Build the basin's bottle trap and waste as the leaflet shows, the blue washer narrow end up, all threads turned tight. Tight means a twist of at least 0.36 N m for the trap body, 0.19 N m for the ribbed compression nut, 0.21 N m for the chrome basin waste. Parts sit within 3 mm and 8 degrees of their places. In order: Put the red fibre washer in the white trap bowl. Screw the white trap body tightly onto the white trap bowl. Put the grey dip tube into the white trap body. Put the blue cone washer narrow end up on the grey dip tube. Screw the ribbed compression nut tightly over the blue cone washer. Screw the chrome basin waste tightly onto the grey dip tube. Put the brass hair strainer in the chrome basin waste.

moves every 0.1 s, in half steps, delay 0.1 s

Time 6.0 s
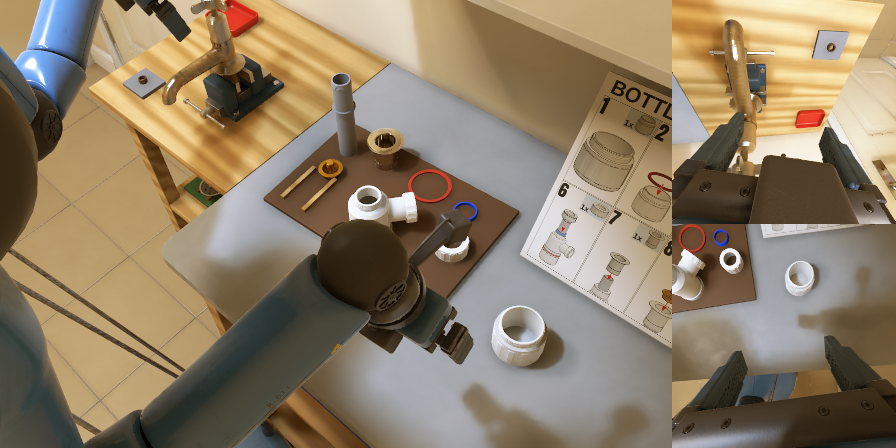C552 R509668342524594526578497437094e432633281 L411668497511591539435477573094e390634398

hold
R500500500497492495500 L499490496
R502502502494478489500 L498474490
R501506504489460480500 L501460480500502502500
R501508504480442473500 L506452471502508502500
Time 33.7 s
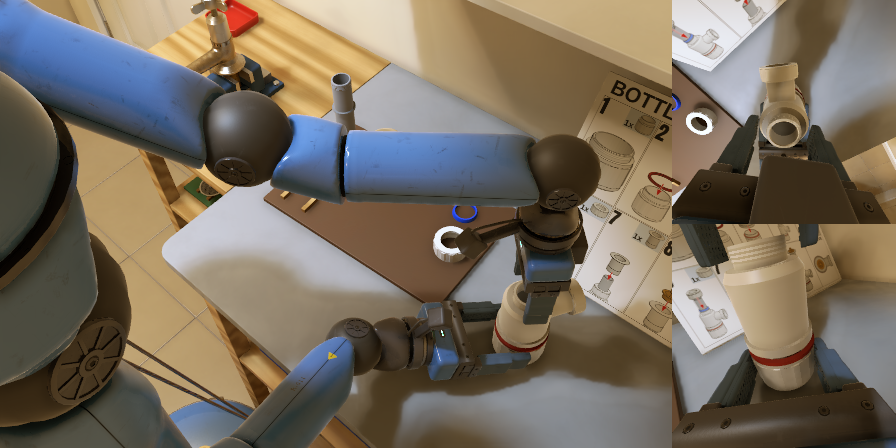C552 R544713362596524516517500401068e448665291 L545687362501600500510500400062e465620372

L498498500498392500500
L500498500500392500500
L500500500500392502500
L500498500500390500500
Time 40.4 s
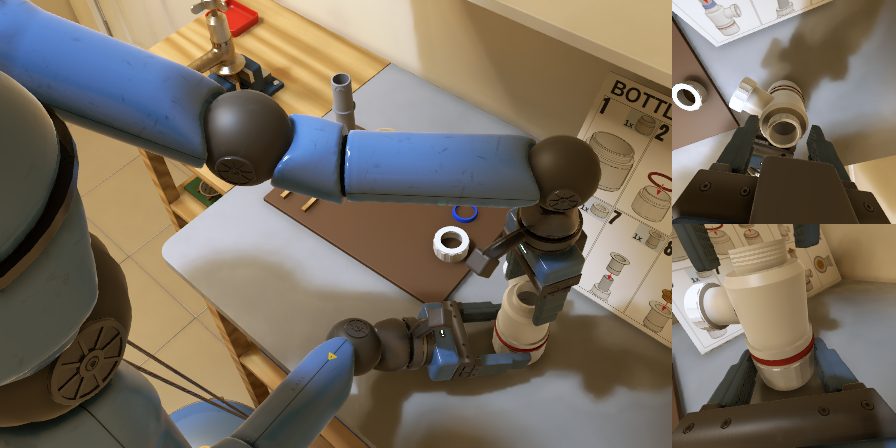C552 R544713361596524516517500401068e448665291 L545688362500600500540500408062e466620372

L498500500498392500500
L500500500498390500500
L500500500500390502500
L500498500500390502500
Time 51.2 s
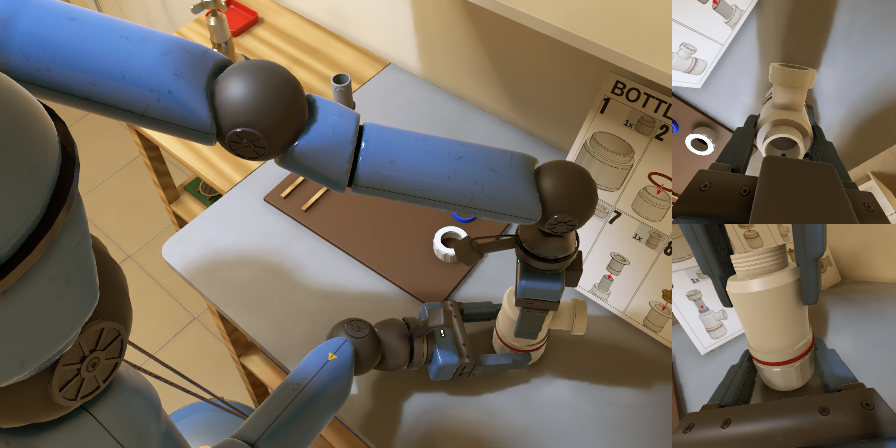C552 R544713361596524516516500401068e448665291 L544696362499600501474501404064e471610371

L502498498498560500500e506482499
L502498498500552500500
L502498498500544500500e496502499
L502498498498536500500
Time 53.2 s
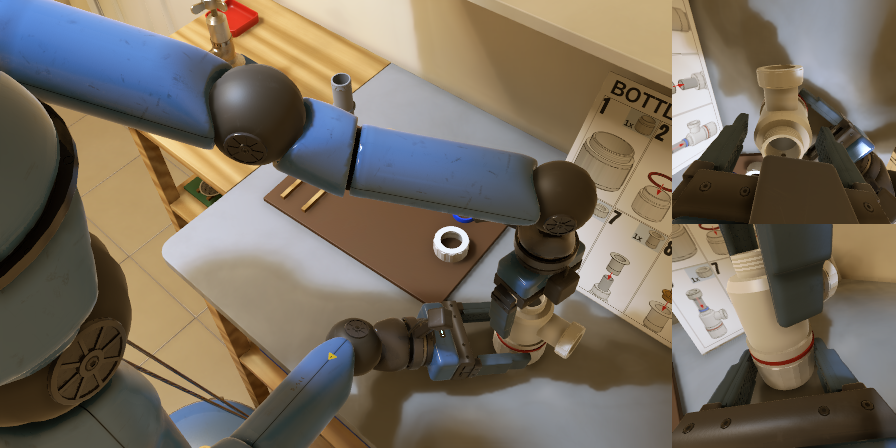C552 R544713361596525516517500401067e448665291 L545696362499600501418500443085e470611371

hold
L500482500
L500464500
L497460504500498498500
L495462509499496496500
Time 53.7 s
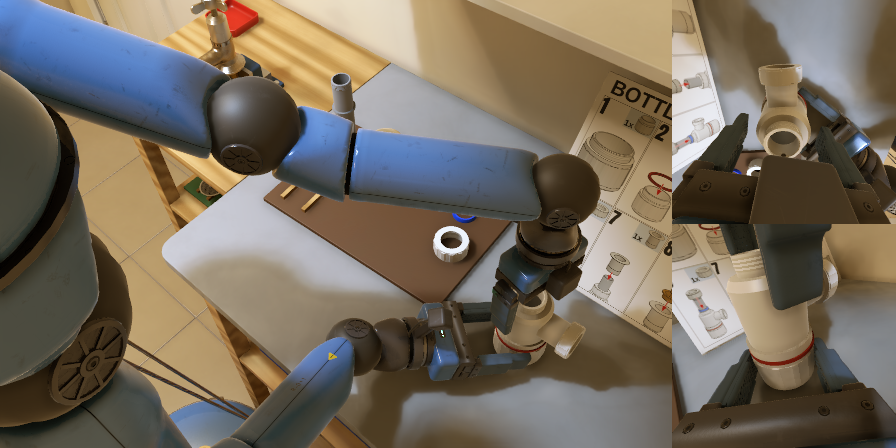C552 R544713361596525516517500401067e448665291 L545692362499600501417500444085e468616371

L484468524499490494500
L476472537500484490500
L466474550498480486500
L456474564497472481500
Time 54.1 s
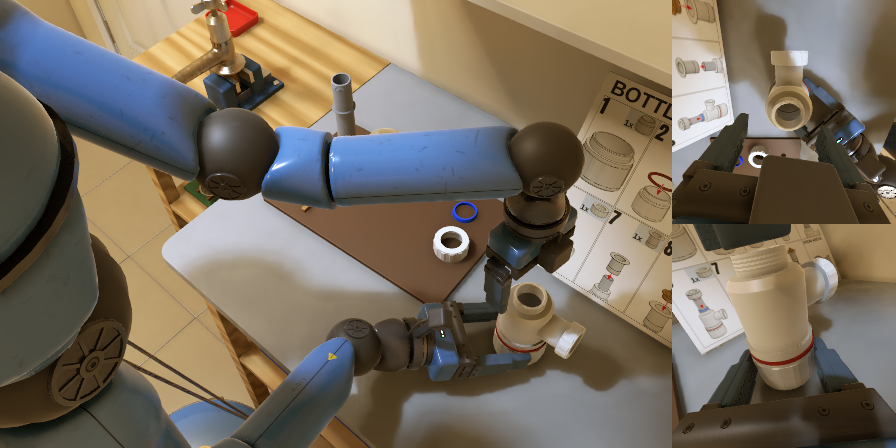C552 R544713361596525516517500401067e448665291 L542685366505600501422504438085e459629374

L450476575497466479500
L445478587497462479500
L440480592497458481497
L435480593496456483500
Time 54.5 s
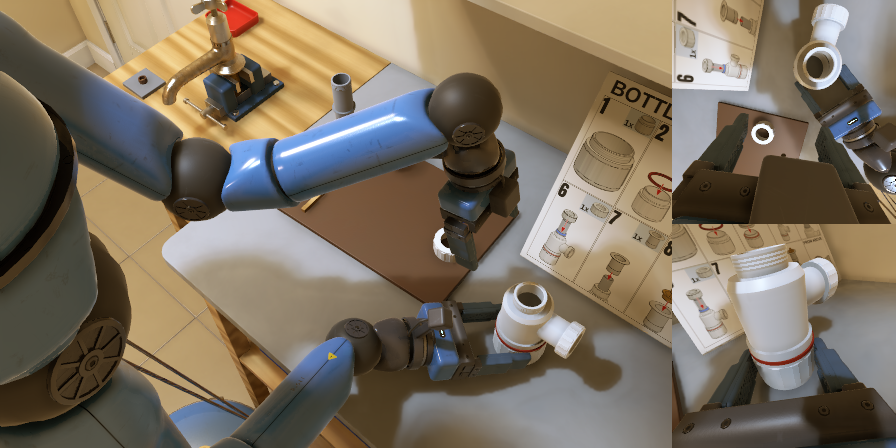C552 R544713361596524516517500401067e448665291 L531679382520598502441513421085e443646382

L435480595496456485500
L435482597494454487500
L435484597494452489500
L433486597495452491500
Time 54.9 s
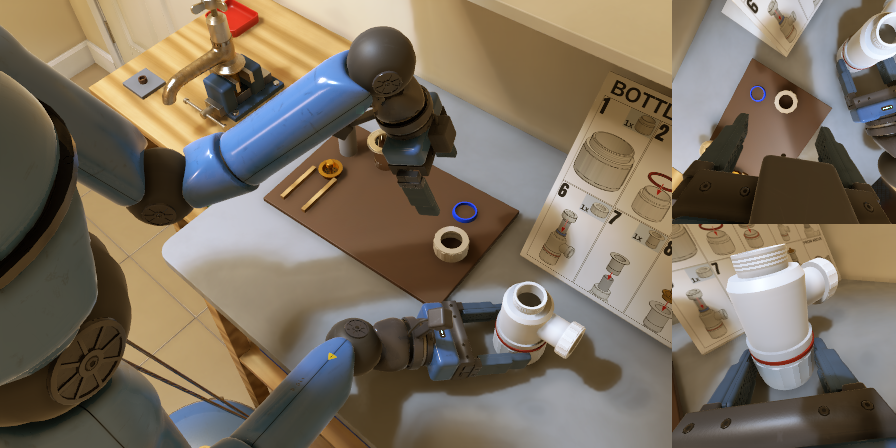C552 R544713361596524516517500401067e448665291 L517675403530595506472515405085e429655389

L433486597495452491476
L435488597495452491500
L437490598495452493484
L437492600493452493500
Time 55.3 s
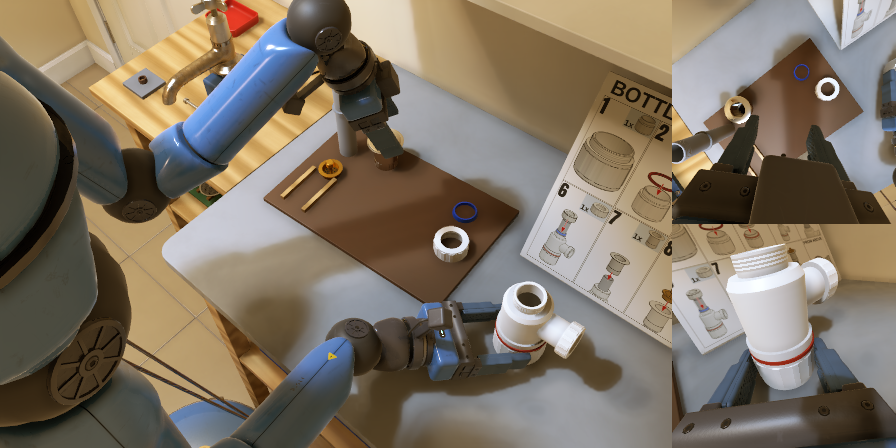C552 R544713361596524516517500401067e448665291 L502672425534593514509511401057e418659393

L437494598493454493500
L439498594493456493500
L447498585493462491500
L462498563495472493500
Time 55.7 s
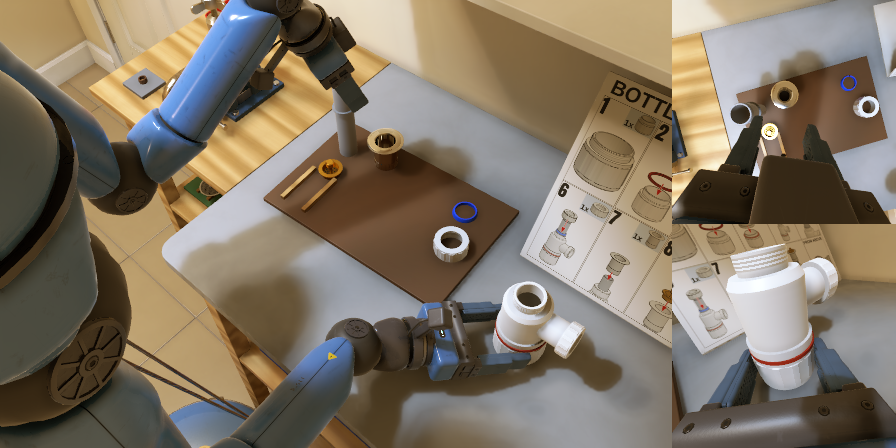C552 R544713361596524516517500401067e448665291 L488670446533592520543504410052e413660398

L476498539497480495500
L489498519
hold
L500500500
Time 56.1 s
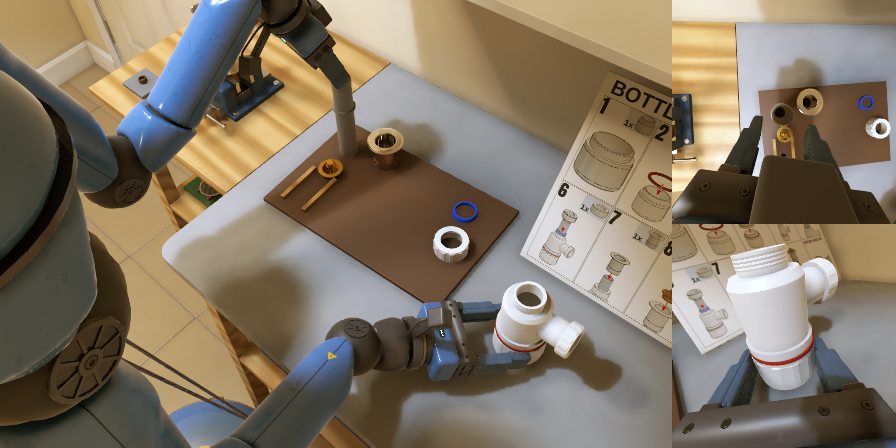C552 R544713361596524516517500401067e448665291 L482670456534591522557499418052e411660401

hold
L500502500
L504514503
L509528507502500502500
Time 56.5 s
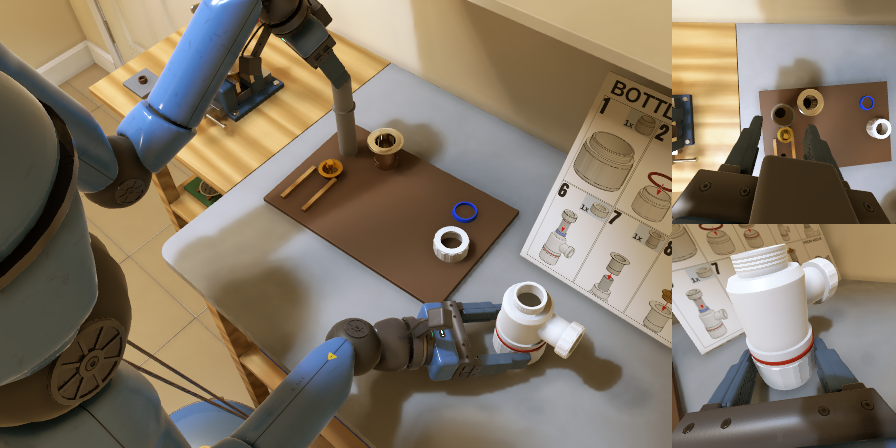C552 R544713361596524516517500401067e448665291 L483670456534591523557500418052e411660401

L513540510
L516546513
L513540510
L507526507
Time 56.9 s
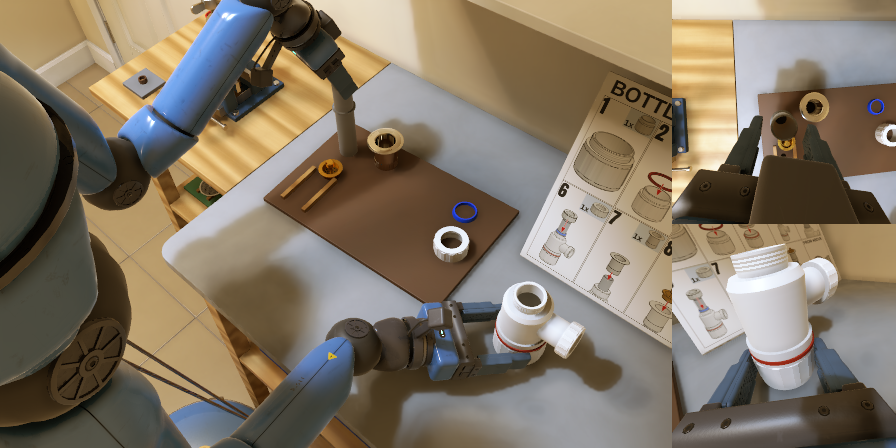C552 R544713361596525516517500401067e448665291 L485679458533592523557501418052e410660400

L504512503
hold
hold
L498498500500500500469
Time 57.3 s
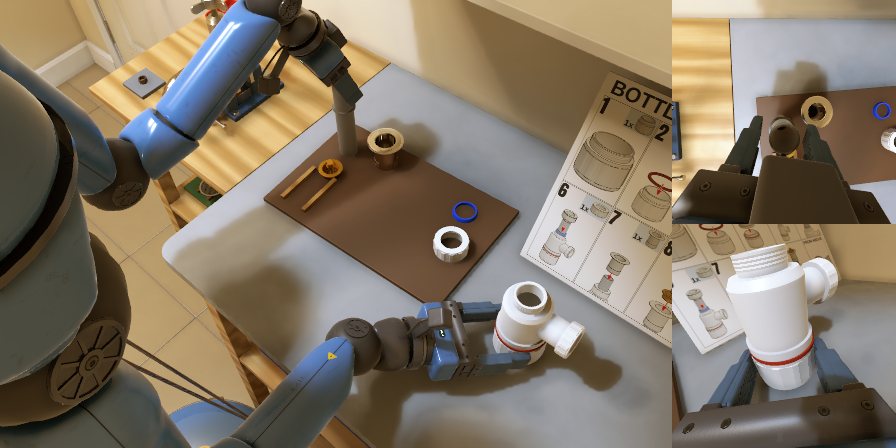C552 R544713361596524516517500401067e448665291 L487682459533592523557501418052e410660400

hold
hold
L500500500
hold
hold
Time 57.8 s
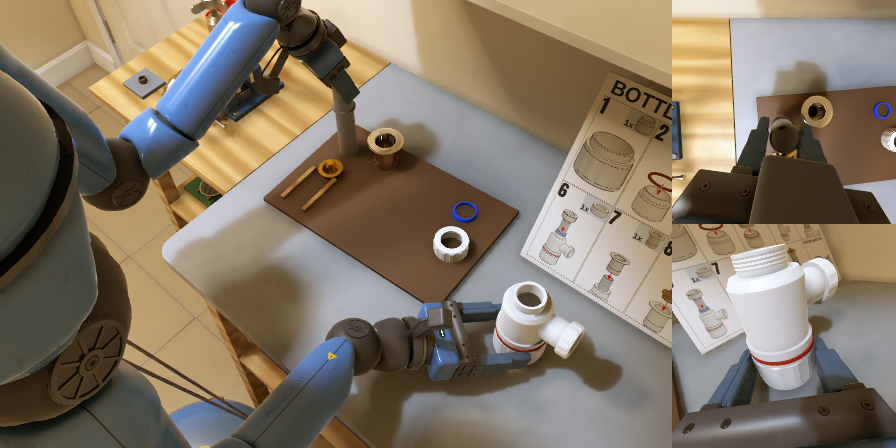C552 R544713361596524516517500401067e448665291 L486682459533592523557501418031e410661400

hold
hold
L500480500
L500460500
L500444500
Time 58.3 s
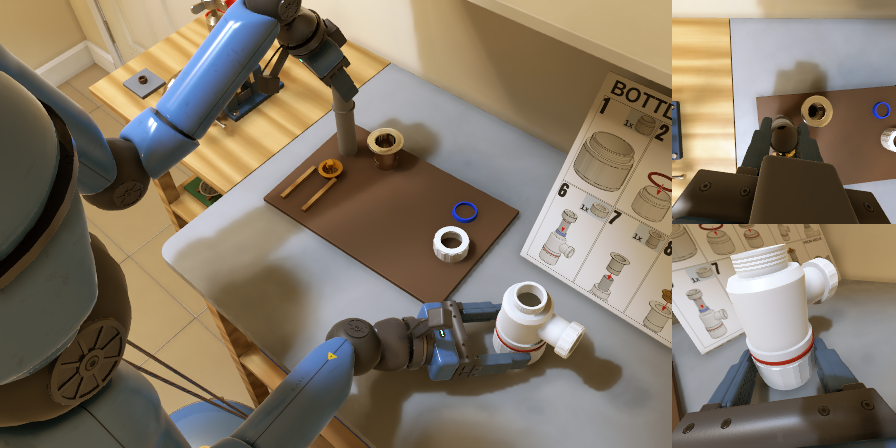C552 R544713361596524516517500401067e448665291 L486681459533592523557501418031e410660400

L500436498
L507442491500502498500
L517452478502506498500
L535460453507512497500
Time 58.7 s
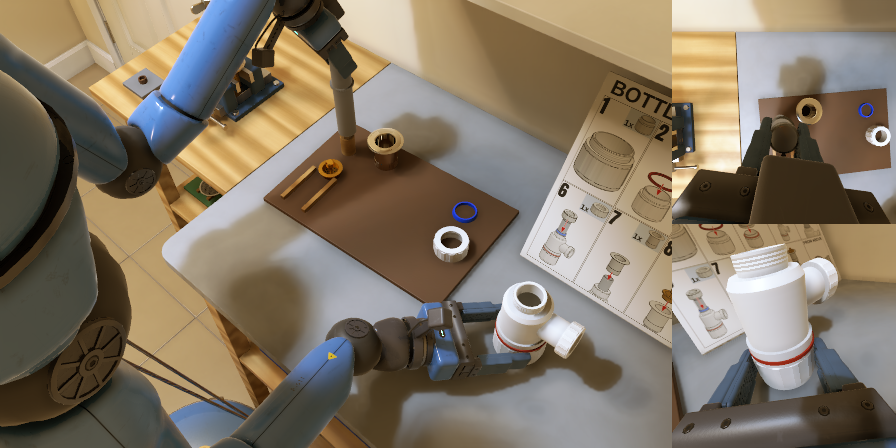C552 R544713361596524516517500401067e448665291 L487668459533591523556500417031e415658404

L553464429509516495500
L563470414507520495500
L568474409505522495500
L569478407503522494500
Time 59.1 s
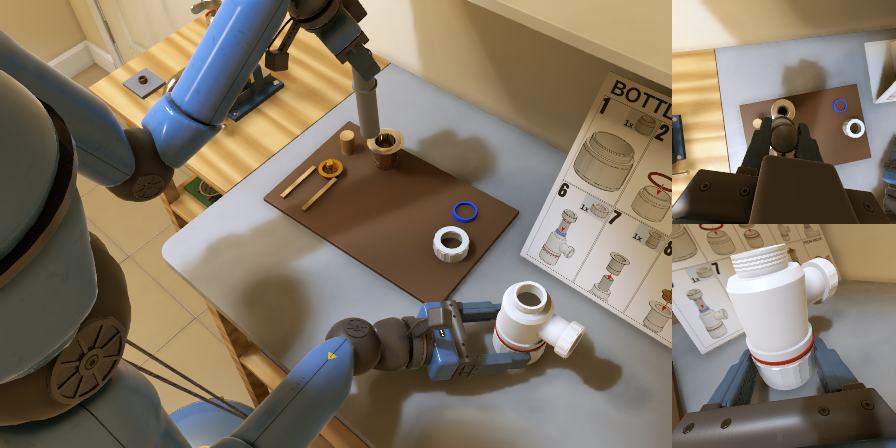C552 R544713361596524516516500401067e448665291 L498660445538589524546504412031e420657400

L569480405501522496500
L567482405498522498500
L565482405496522499500
L563480402494522499500
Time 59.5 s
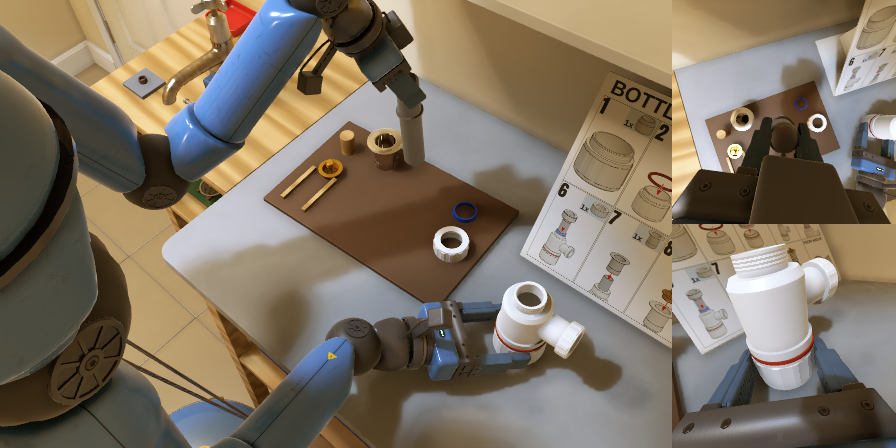C552 R544713361596524516516500401067e448665291 L513656424544588518531504405031e428655395

L562478400494522499500
L558478399494522501500
L556478399495522503500
L554478399495520503500
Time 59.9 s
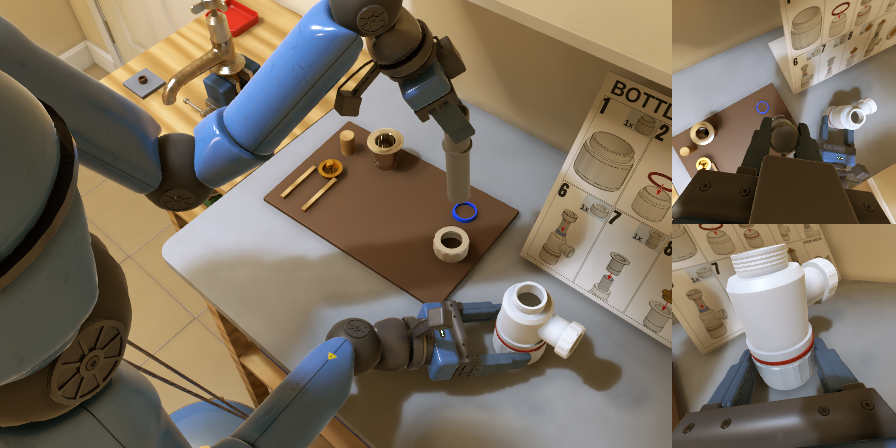C552 R544713361596524516516500401067e448665291 L527652402546589507515500401031e438650389

L552478397497520504500
L550480394499522504500
L546484398499520504500
L538490411501518504500
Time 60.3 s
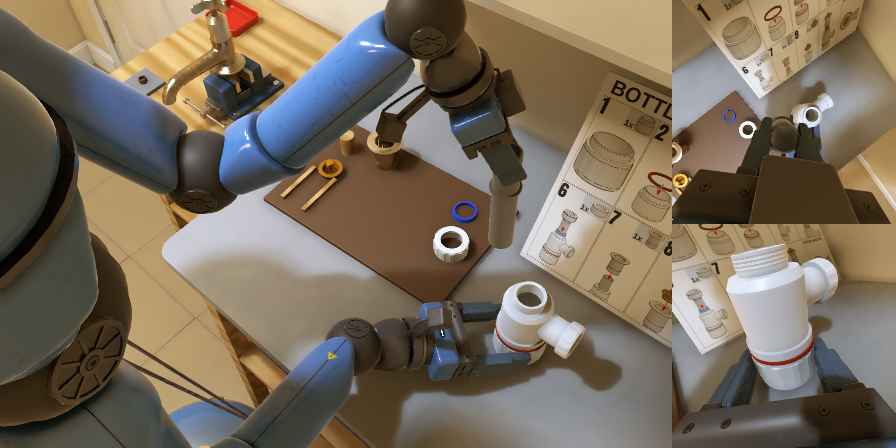C552 R544713361596524516516500401067e448665291 L539648379543590499499499400031e449641381

L531496428504514503500
L519506454502510500500
L508514477502506500500
L501510492
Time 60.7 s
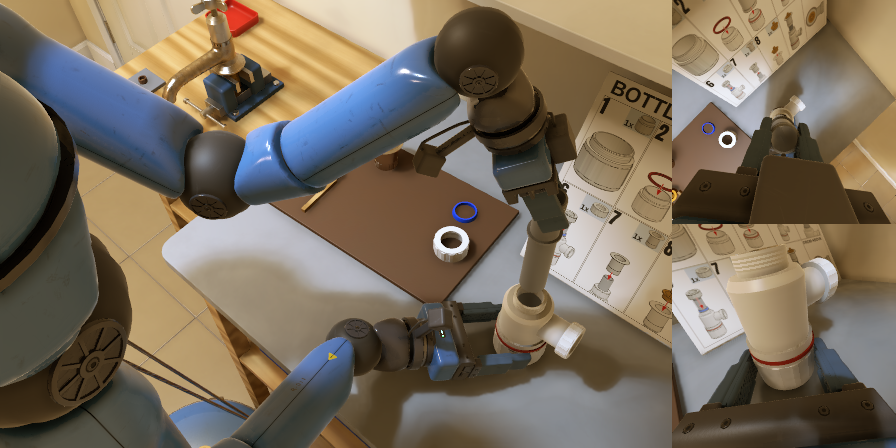C552 R544713361596525516517500401067e448665291 L546647363540591496488500401031e455635374

hold
L500500502
hold
hold
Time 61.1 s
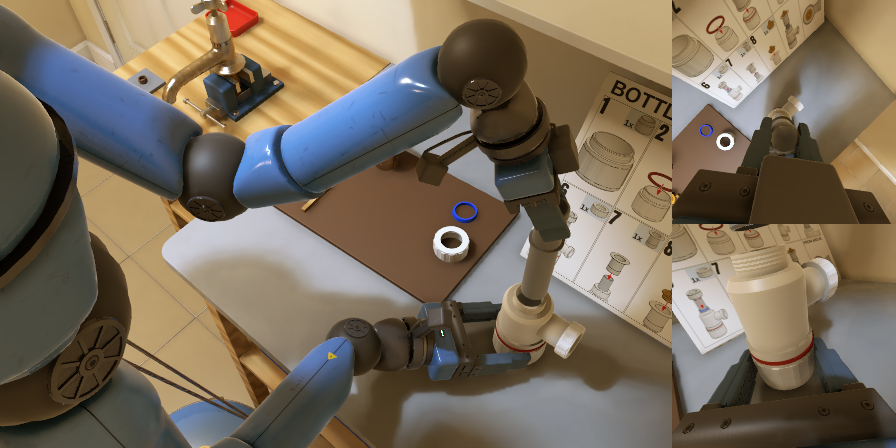C552 R544713361596524516517500401067e448665291 L546649362540591496487501401031e454635373

L496502501
L494504501
L496506501
L498510502
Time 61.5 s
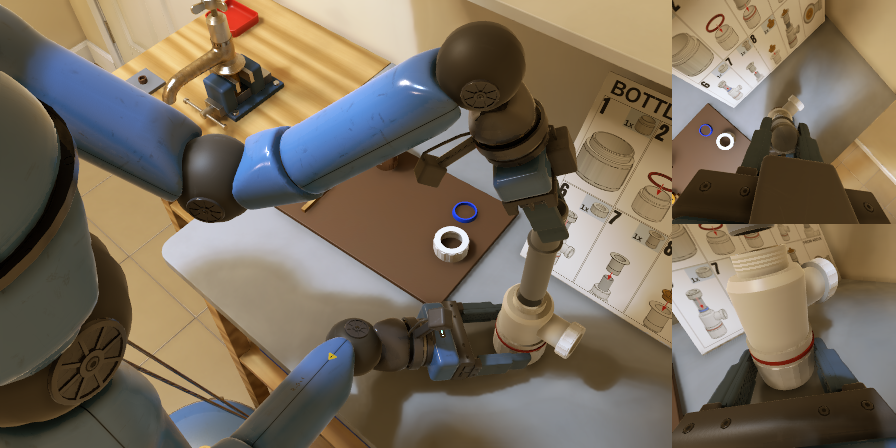C552 R544713361596525516517500401067e448665291 L546649362540591496487501401031e454636373

L500512500
L500510500
L500508500
L500508500
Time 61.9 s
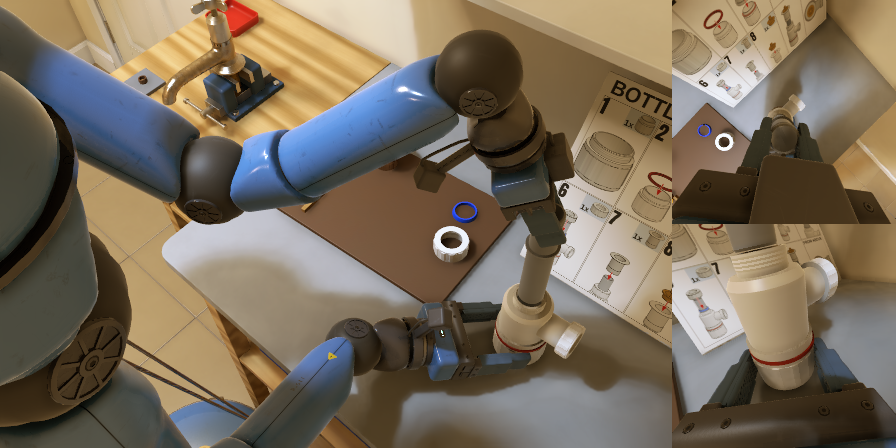C552 R544713361596525516517500401067e448665291 L546652362540591496487501401031e453637374

L498506500
L498502500500500500500
hold
hold
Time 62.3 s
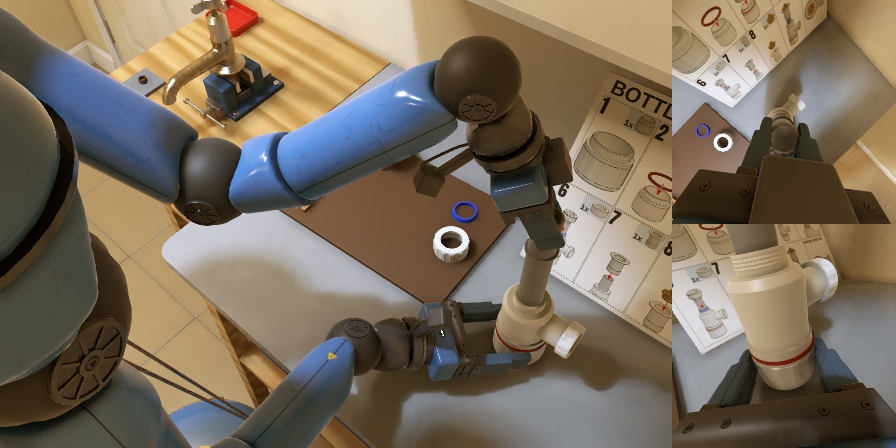C552 R544713361596524516517500401067e448665291 L546653362540591495487501401031e452637374

L500516500
L500538500
L498558500
L498570500
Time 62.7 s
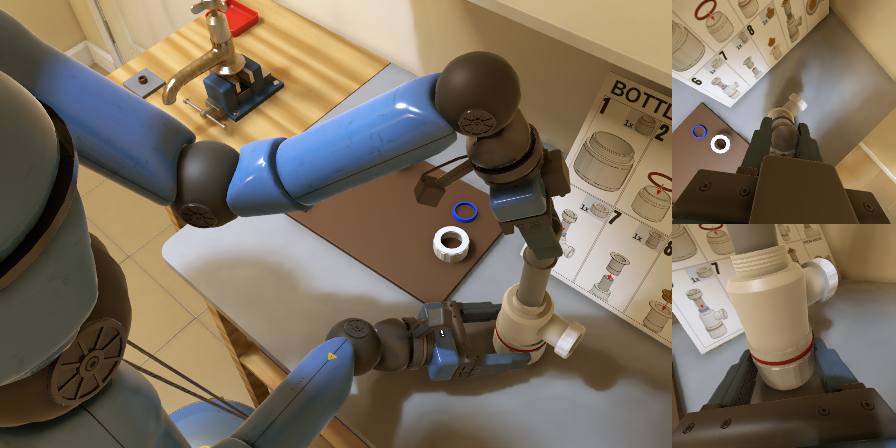C552 R544713361596525516517500401067e448665291 L546659362540592495487501401031e451639374

L498574500
L500570500
L498554500
L498534500
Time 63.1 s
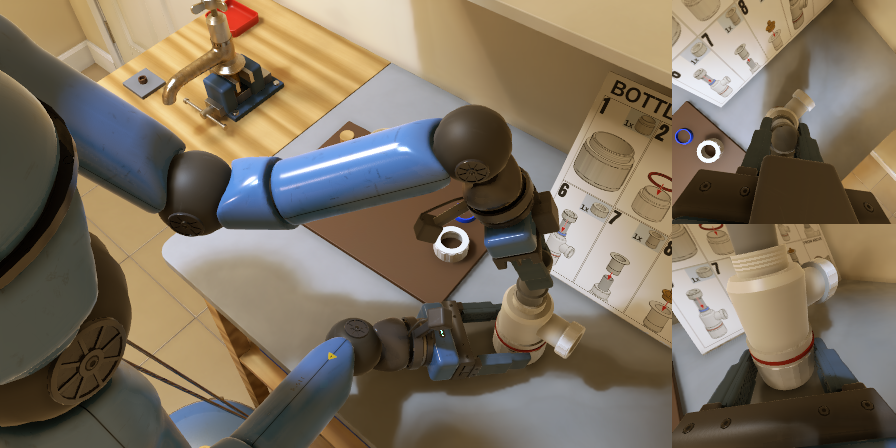C552 R544713361596525516517500401067e448665291 L546675362540592495487501401031e447643374

L498518500
hold
hold
L500500500500500500522
hold
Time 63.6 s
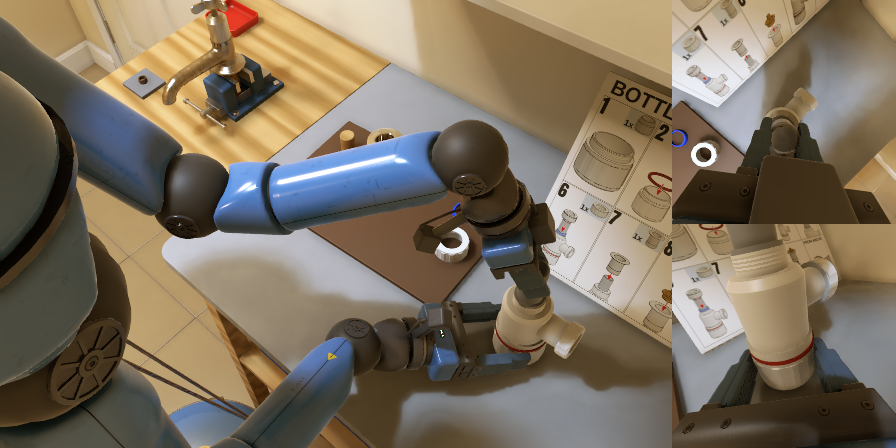C552 R544713361596524516517500401067e448665291 L546678362540591495487501401031e445644375

hold
hold
hold
hold
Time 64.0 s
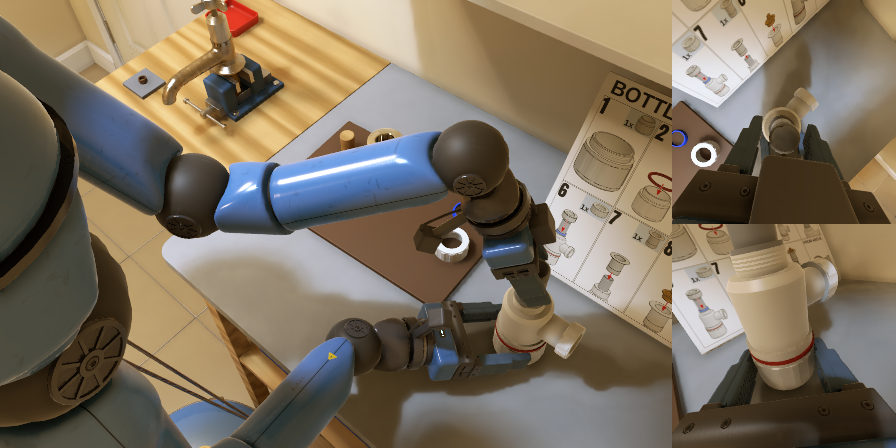C552 R544713361596525516517500401067e448665291 L546678362540591495487501401053e445644375

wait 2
L500482500
L498464500
L495460503498498502500
L490464511498496502500
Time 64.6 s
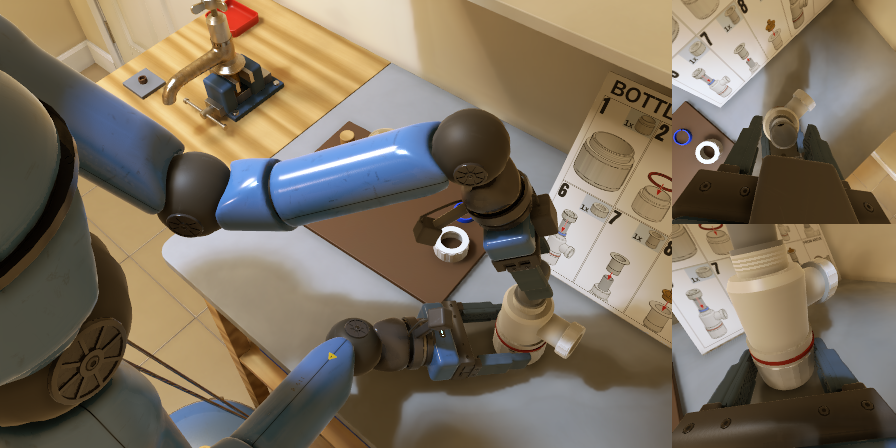C552 R544713361596525516517500401067e448665291 L546673362540591495487500401053e446643374

L482468524496492501500
L474476539493486503503
L466494562491480505500
L462514579491474505505
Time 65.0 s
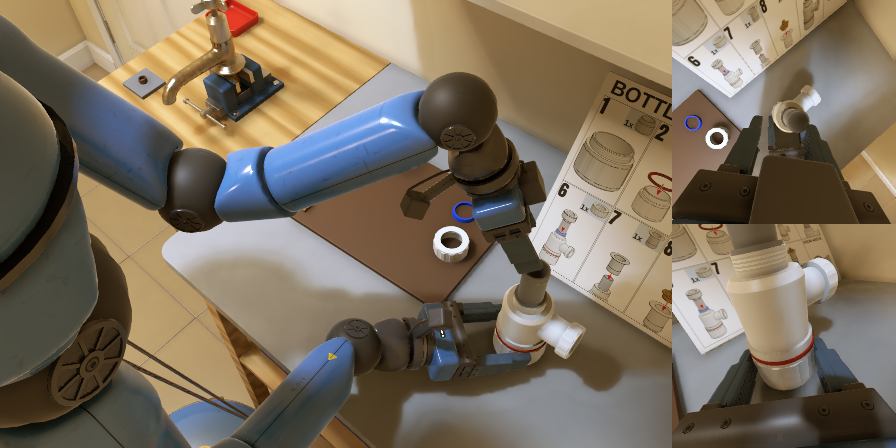C552 R544713361596525516517500401067e448665291 L541667369539592495496496400053e445644377

L468538590495472505500
L478560596499472504500
L486574593503472505500
L491580588506472503500
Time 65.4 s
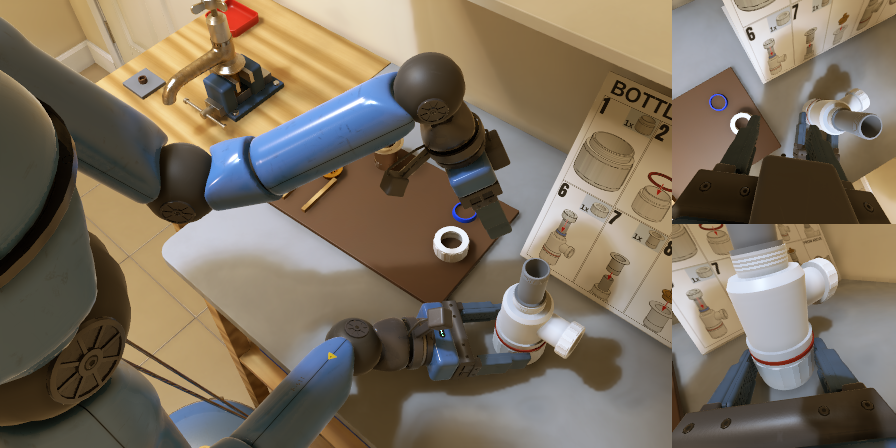C552 R544713362596525516517500401067e448665291 L535678389536593500517493402058e439649384

L493582586506474503500
L491584584506474503500
L488580581506474503500
L487572575506476503500
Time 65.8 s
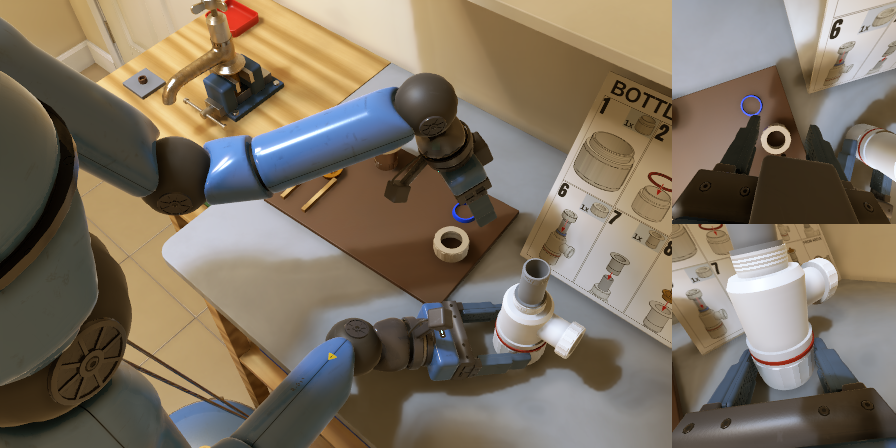C552 R544713361596525516517500401067e448665291 L533696408533594510537498407058e436651389

L490552555504480503500
L493532535502486500500
L495516518
hold
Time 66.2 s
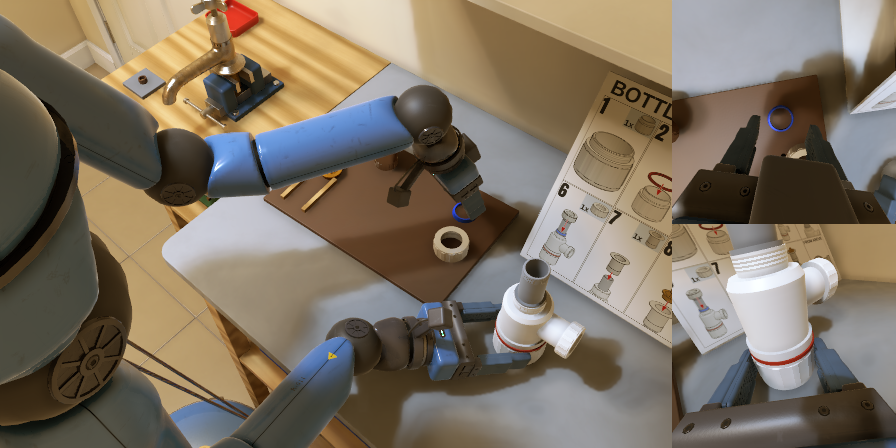C552 R544713362596525516517500401067e448665291 L531707419529594516549500413058e436651392

hold
hold
hold
L508516503
L513534508
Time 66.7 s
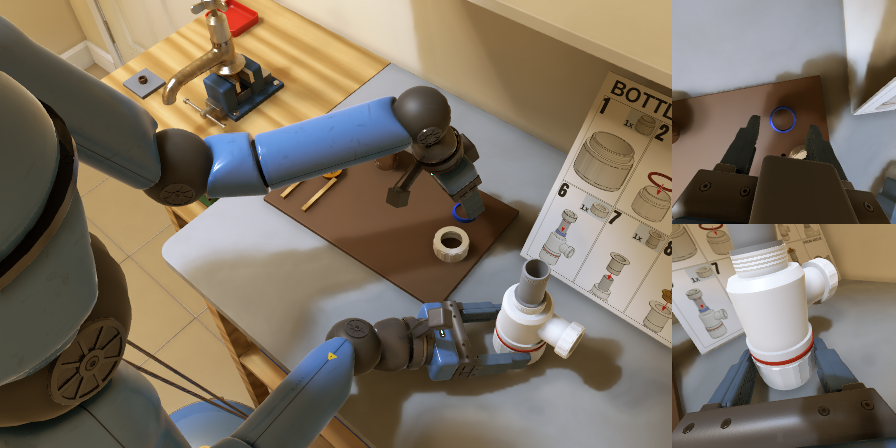C552 R544713361596525516517500401067e448665291 L531707419530594517549500413058e435651392

L513538508
L511534508
L505520505
L502504500
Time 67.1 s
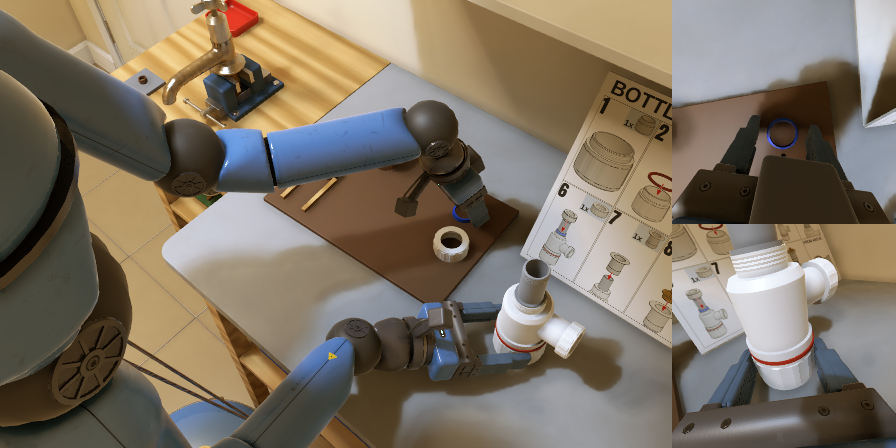C552 R544713361596525516517500401067e448665291 L534716421529594516549500413058e439648394

hold
L500498498500500500476
hold
hold
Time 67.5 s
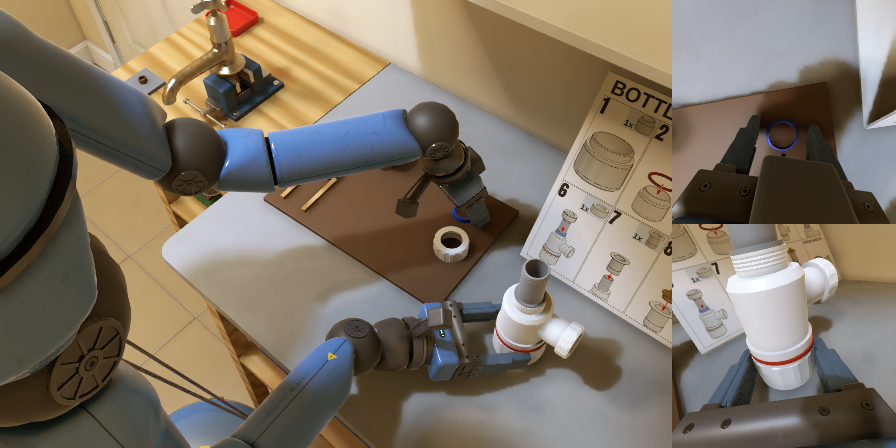C552 R544713361596525516517500401067e448665291 L534716421529594517549500413058e440648394

hold
hold
hold
hold
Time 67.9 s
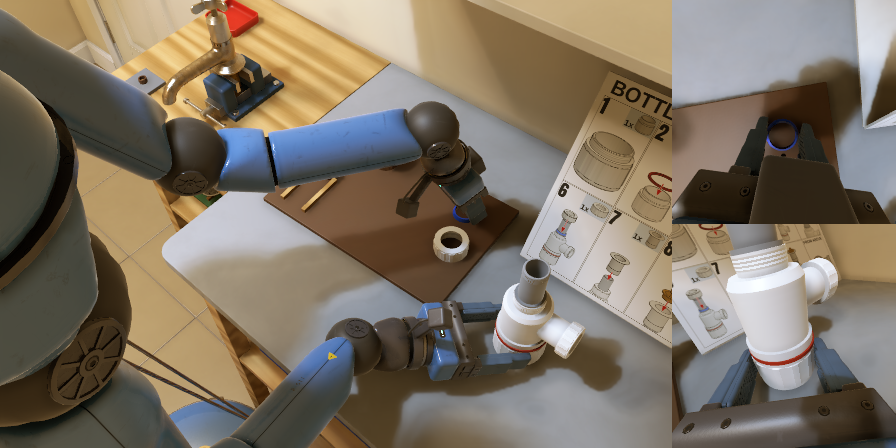C552 R544713361596525516517500401067e448665291 L534716421530594517549500413039e440648394

L498500500500500500494
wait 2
L500482498
L501460492500502498500
L506436473498510498500
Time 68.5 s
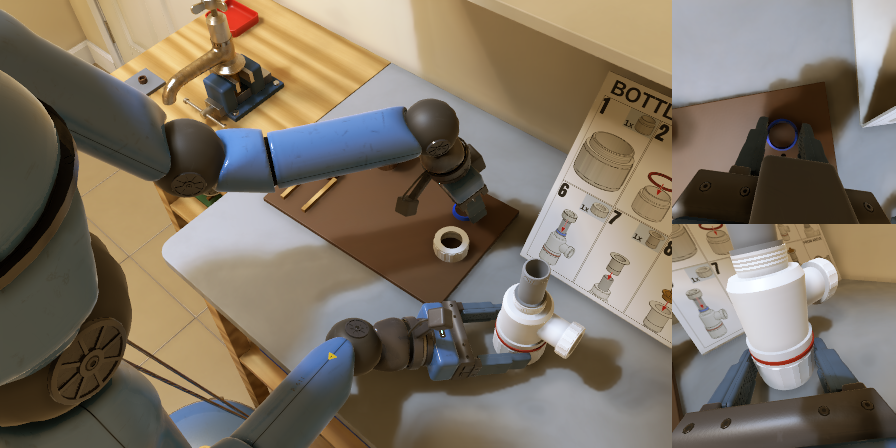C552 R544713361596525516517500401067e448665291 L534713420530594517548500413039e439648394

L512420449496516497500
L517412430496522497500
L518412420496526497500
L518410418498526498500
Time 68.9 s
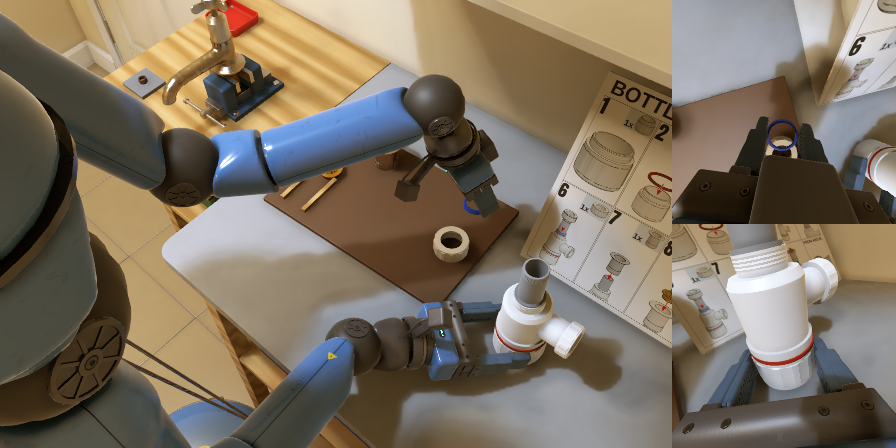C552 R544713361596525516517500401067e448665291 L537695408534594510536497407039e438649391

L518410418498528498500
L519412414500530498500
L520416410502530500500
L518428404502530502500
